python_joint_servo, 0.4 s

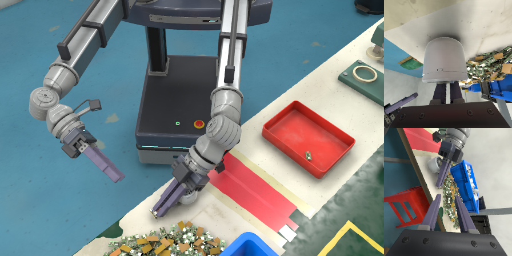R joints 11 132 140 66 -67 38, 840 -126 89, 55 75 -37, 57 -1 82, 35. L joints -5 156 169 38 -60 -57, 882 -27 17, 46 -58 -68, 78 63 0, 6. Torso joints 439. Camera 1265 63 803, -63 -3 -78, -5 100 0
right.servo_j([0.200, 0.132, 0.140, 1.154, -1.172, 0.660])
right.gripper.move(0.035)
left.servo_j([-0.083, 0.156, 0.169, 0.670, -1.039, -0.996])
left.gripper.move(0.006)
torso.move(0.439)

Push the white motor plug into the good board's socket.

right.servo_j([0.200, 0.132, 0.140, 1.155, -1.172, 0.660])
left.servo_j([-0.083, 0.155, 0.168, 0.670, -1.038, -1.000])
left.gripper.move(0.000)
